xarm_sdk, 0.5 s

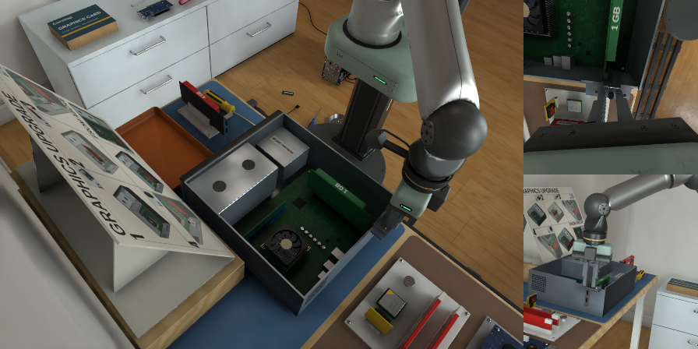R 532 392 107, 0 0 -100, -98 -22 0, 16. Camera 961 449 693, -44 -39 -81, -71 70 5
arm.set_servo_cartesian([532.3, 392.0, 106.9, -179.8, -0.2, -77.5])
arm.set_gripper_position(123)

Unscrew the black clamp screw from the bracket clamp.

arm.set_servo_cartesian([532.3, 391.7, 124.3, -179.9, 0.1, -112.3])
